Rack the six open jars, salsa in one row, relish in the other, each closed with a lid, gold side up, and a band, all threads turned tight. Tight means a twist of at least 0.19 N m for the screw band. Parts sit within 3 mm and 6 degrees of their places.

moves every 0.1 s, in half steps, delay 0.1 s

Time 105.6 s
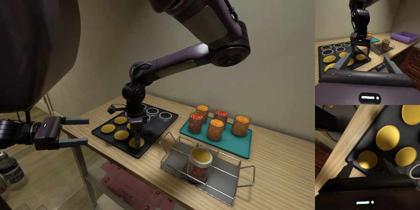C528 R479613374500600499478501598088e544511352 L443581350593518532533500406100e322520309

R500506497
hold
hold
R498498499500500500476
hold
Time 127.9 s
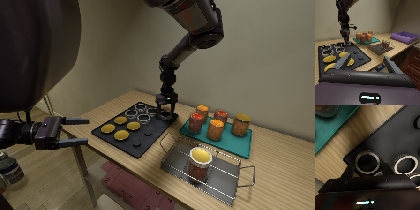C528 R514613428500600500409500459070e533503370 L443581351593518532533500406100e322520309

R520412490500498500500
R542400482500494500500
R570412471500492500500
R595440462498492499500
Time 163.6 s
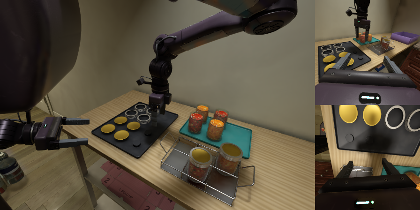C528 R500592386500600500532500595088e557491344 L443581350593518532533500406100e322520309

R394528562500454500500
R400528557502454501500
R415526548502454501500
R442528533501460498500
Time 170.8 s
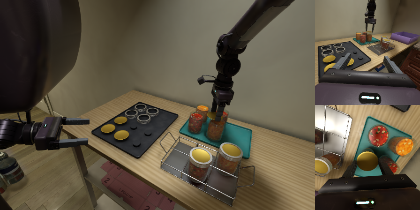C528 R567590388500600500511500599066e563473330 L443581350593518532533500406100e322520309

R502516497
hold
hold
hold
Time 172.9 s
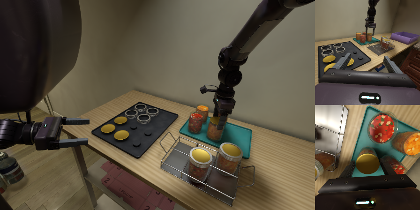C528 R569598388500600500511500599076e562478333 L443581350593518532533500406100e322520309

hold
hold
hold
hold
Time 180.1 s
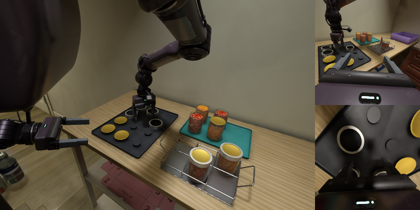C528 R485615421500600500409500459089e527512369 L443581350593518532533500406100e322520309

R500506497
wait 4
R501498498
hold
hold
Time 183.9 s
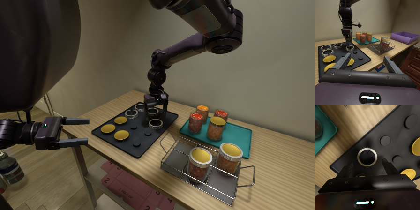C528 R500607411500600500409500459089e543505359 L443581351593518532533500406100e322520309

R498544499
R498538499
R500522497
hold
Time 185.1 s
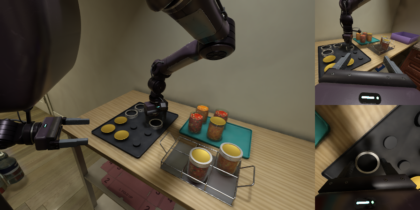C528 R500617410500600500409500459075e539509360 L443581351593518532533500406100e322520309

hold
hold
R500494497500500500492
R500480497
R500460497
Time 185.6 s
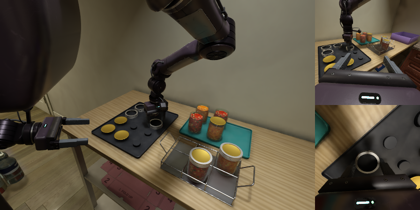C528 R500617410500600500409500459070e540509360 L443581350593518532533500406100e322520309

R504434498500498500500
R512414494500492500500
R538402484500480500500
R568404474498470499500
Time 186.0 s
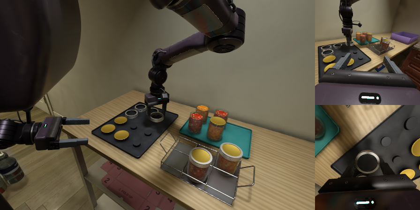C528 R501603410500600500410500456070e545503358 L443581351593518532533500406100e322520309

R597430466498466499500
R618460462500464500500
R626480458499464502500
R627490457499464502500
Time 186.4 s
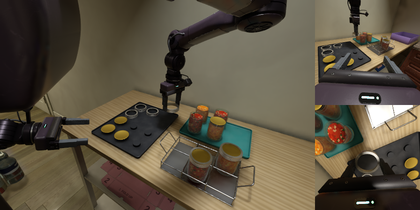C528 R522588403500600500424500435070e557488346 L443581350593518532533500406100e322520309

R629492458500464500500
R625492460501464498500
R616492461501462498500
R605494462500462500500
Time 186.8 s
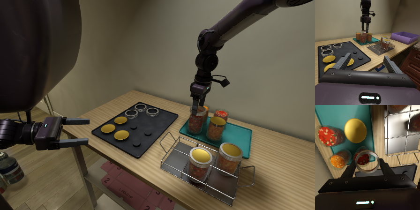C528 R550586394500600500444500417070e563476333 L443581350593518532533500406100e322520309

R578504472500464500500
R549516482501466498500
R523520490501472498500
R505520496500482500500
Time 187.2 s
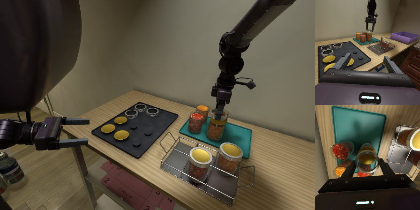C528 R568588388500600500470500405070e563472329 L443581350593518532533500406100e322520309

R498512499500492500500
hold
hold
hold
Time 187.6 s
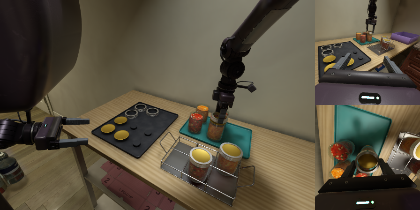C528 R569591388500600500478500402070e563473330 L443581351593518532533500406100e322520309

R498498496
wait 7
R497496498
hold
R498498499
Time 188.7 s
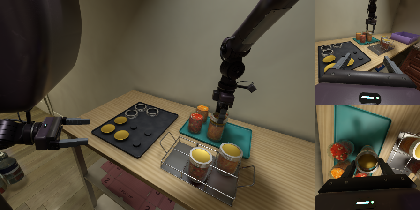C528 R569591388500600500478500403070e563473330 L443581350593518532533500406100e322520309

hold
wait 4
R495504496
R494512498
R497514498
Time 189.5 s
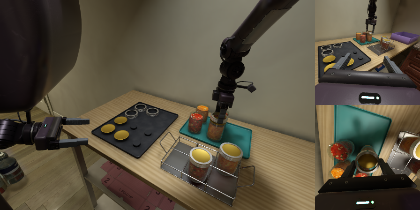C528 R569591388500600500478500403070e563474330 L443581350593518532533500406100e322520309

R498510499
R498510499
R500510497
hold
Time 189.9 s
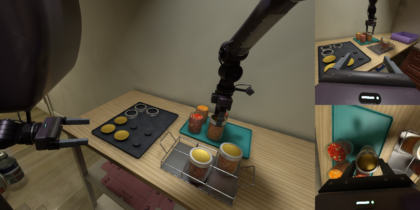C528 R568594388500600500478500403070e563475332 L443581351593518532533500406100e322520309

hold
hold
hold
R500504497500528500500
R500506497500560500500
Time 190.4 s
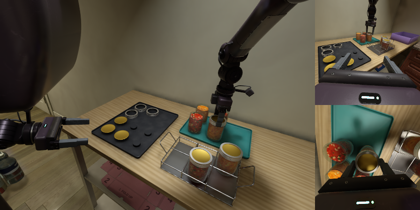C528 R568595388500600500478500403070e563476332 L443581350593518532533500406100e322520309

R497508498500584500500
R498508496500598500500
R498508496500602500500
R498508496500604500500
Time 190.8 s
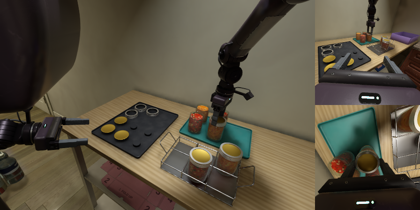C528 R569595388500600500427500431070e563476332 L443581350593518532533500406100e322520309

R498508496500604500500
R496508495500604500500
R496508495500604500500
R496508495499604502500
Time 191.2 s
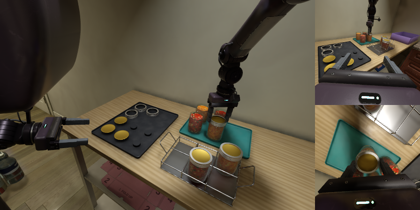C528 R569595389500600500400500503070e563476332 L443581350593518532533500406100e322520309

R496508495499604502500
R495508494500604500500
R495508494499604502500
R494508495499600502500
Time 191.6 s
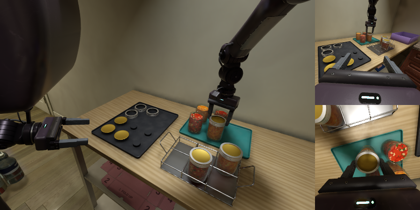C528 R569595388501600501432500574070e563476332 L443581350593518532533500406100e322520309

R494508495499586502500
R494508495499568502500
R495506496500538500500
hold
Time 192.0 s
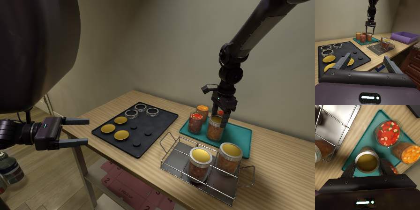C528 R569596388500600500490500600070e563476332 L443581350593518532533500406100e322520309

hold
hold
R497494498
R497476498
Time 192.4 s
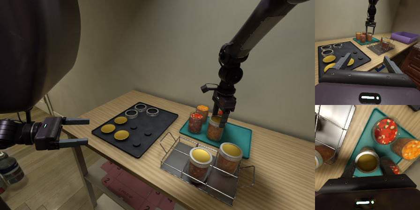C528 R569596388500600500495500600070e563476332 L443581350593518532533500406100e322520309

R498438499500490500500
R497408498500474500500 L500498497
R496398495500452500500 L514498501
R491400495502432501500 L535500510
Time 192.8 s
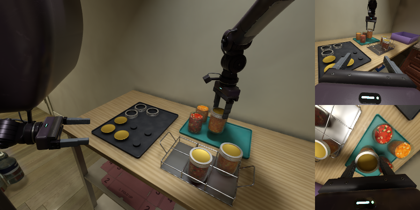C528 R569582388500600500481500598070e563470328 L444581351593518532533500406100e322520309

R481426495502418501500 L567500521
R466456491500410500500 L593502534
R453480486500408500500 L613502540e582550554
R444492484500408500500 L621502543e597546555
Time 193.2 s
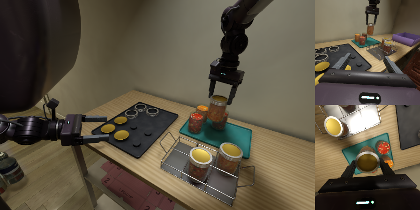C528 R564568387500600500426500567070e563462323 L461582357593517532533500406100e331528315

R438496482500406500500 L622502541e606542549
R435496480500406500500 L623500540e613534544
R435494480500408500500 L623500540e620526537
R436496481500408500500 L622502541e624516530
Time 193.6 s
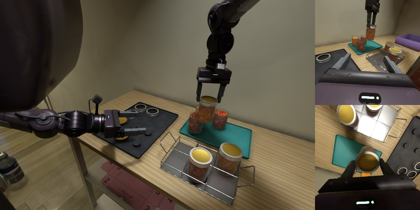C528 R550568384501600500400501501070e562458322 L490582367593517532533500405100e355537326

R438496482499408502500 L612502538e620508525
R437496484499408502500 L596500533e608498518
R437496484502408501500 L568500523e581494510
R436496481500408500500 L541500512
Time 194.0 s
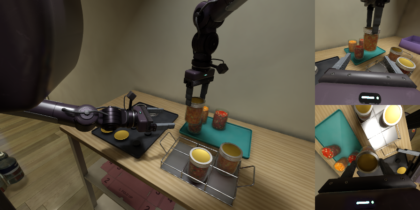C528 R537568381500600500424500435070e562458323 L514582375593517532533500405100e380539331

R435494480500408500500 L516500505
R436496481499410502500e503528515
R438496482499414502500
R441496485500424500500
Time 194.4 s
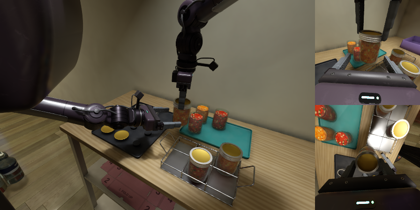C528 R523568377500600500484500401070e563462326 L518582376593517532533500406100e387539331

R453498486500444500500
R467498490500466500500
R483496492500484500500
L498498496
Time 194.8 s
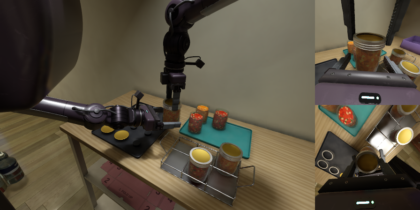C528 R514568375500600500521500402070e563468330 L518583376593518532533500406100e387538331

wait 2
L497498498500500500460
L497498498500500500460
L498498499500500500460
hold
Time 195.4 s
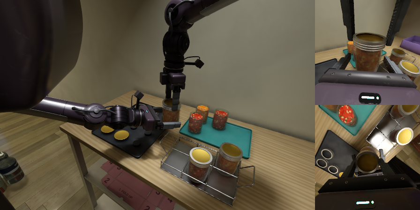C528 R514568375500600500522500402070e563468330 L518583376593518532533500406100e387538331

L498498496501500498466
L498498496
hold
hold
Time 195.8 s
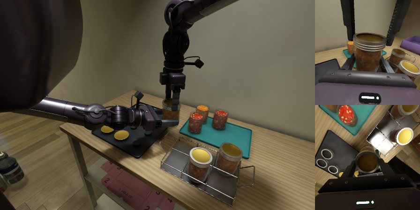C528 R514568375500600500522500402070e563468330 L518583376593517532533500406069e387539331

hold
L498498496502500501500
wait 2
R498496499500532500500
R498496499500566500500
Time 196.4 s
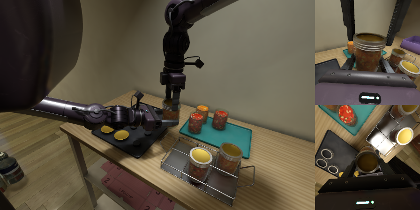C528 R514568375500600500518500402070e563468330 L518583376593518532533500406069e387539331

R498496499501588498500
R498496499501602498500
R498496499500608500500
R498496499500610500500
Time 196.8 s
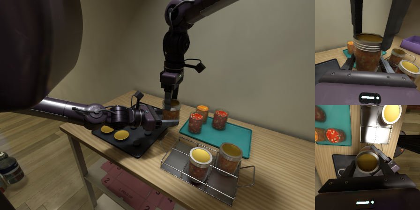C528 R514569375500600500450500413070e563468330 L518583376593517532533500406069e387539331

R498496499500608500500
R498496499500608500500
R500496497500610500500
R500496497500610500500
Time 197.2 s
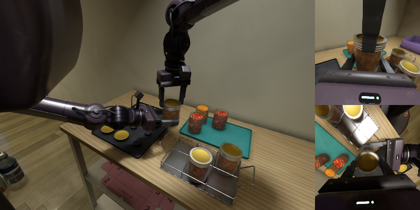C528 R514569375500600500402500479070e563468330 L518583376593518532533500406069e387539331

R500496497500608500500
R498496496498608499500
R498496496498608499500
R498496496500610500500
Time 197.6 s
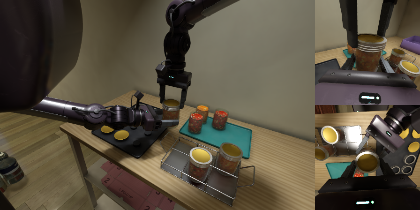C528 R515569375500600500419500558070e563468330 L518583376593517532533500406069e387539331

R498496496500610500500
R498496496500608500500
R497496498500608500500
R497496498500608500500
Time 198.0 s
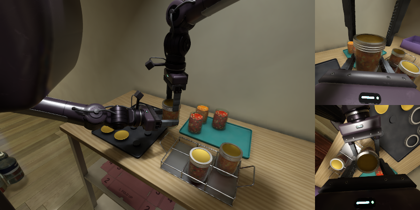C528 R515569375500600500489500599070e563468330 L518583376593517532533500406069e387539331

R495496496500608500500
R495496496500610500500e502510497
R495496496500610500500
R497496498500606500500
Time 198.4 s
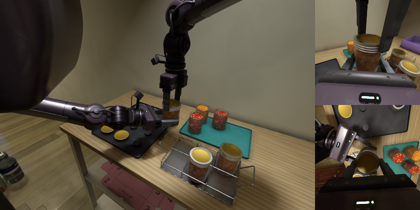C528 R515569375500600500566500575070e563469329 L518583376593517532533500406069e387539331

R497496498500594500500
R497496498502578501500
R497496498502566501500
R497494498500556500500
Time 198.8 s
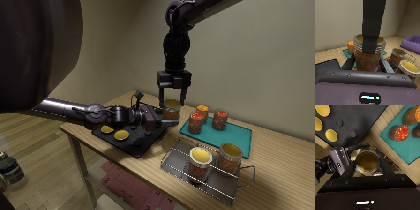C528 R514569375500600500598500517070e563469329 L518583376593518532533500406069e387539331

R496494499500550500500 L498498496500500500500
R497496500500546500500
R497496500500528500500
hold
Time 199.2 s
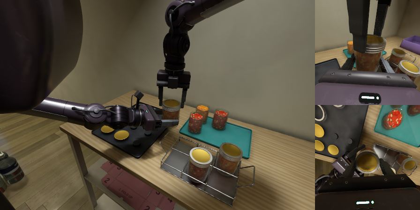C528 R514569375500600499598500481070e563469330 L518583376593518532533499406069e387539331

hold
L498498496502500501523
hold
hold
hold
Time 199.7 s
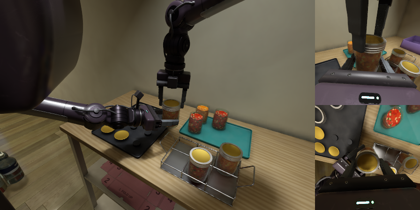C528 R514569375500600499598500480070e563470330 L518583376593518532533500406070e387539331

hold
L500496497501500498500
R502496497
R520496503 L497498498
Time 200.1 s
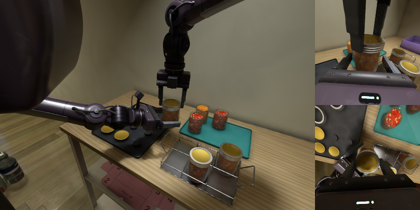C528 R514569375500600500598500480070e563470330 L518583376593517532533500406092e387539331

R529496508
R483496492
R437496474
R461494485
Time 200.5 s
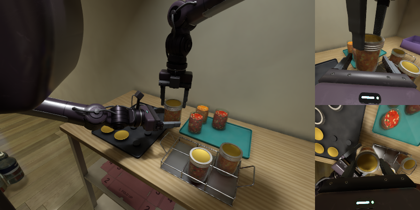C528 R514570374500600499598500480070e563469329 L518583376593518532533500406092e387539331

R516494505
R547496514
R543496510
R486496492
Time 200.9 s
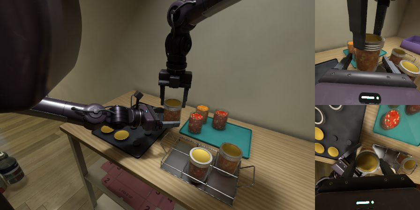C528 R517569376500600499598500480070e563468329 L517583376593517532533500406092e387539331

R436496475501500498500
R458494485
R514494505
R547496514
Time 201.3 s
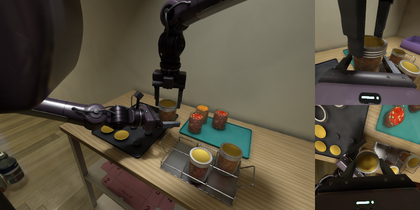C528 R511569374500600500598500480070e563472331 L517583376593517532533500406092e387539331

R545498510
R489496491
R436496475
R457494487
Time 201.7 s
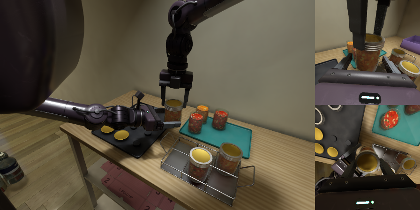C528 R514569374500600500598500480070e563468329 L518583376593518532533500406092e387539331

R514494505
R547496514
R545496510
R487496490
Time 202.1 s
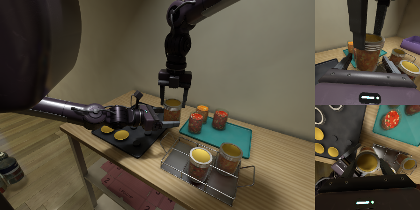C528 R517569376500600500598500480070e563468329 L517583376593517532533500406092e387539331

R436496475
R457494487
R511494506
R525496507
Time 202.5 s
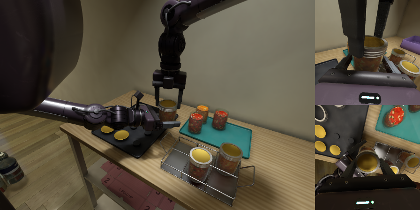C528 R511569374500600500598500480070e563472331 L517583376593517532533500406092e387539331

hold
hold
hold
hold
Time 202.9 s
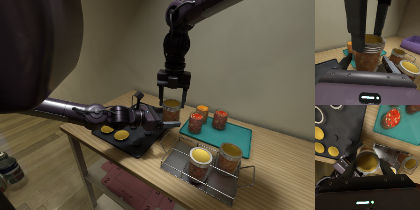C528 R514569375500600500598500480070e563469330 L518583376593518532533500406092e387539331

hold
R497496498
R497496498 L497498498
hold
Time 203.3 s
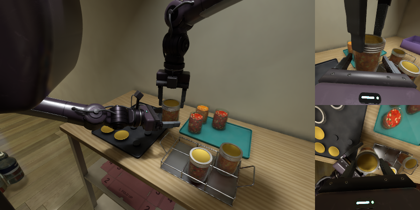C528 R514569375500600500598500480070e563469330 L517583376593517532533500406092e387539331

hold
L497496498500500500465
hold
hold
hold
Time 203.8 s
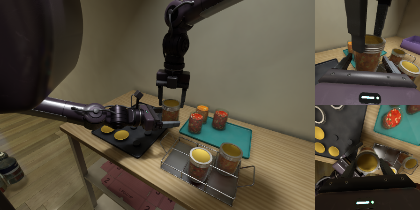C528 R514569375500600500598500480070e563469330 L517582376593518532533500406092e386539331

R498496496
hold
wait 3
R497496498502500501500
hold
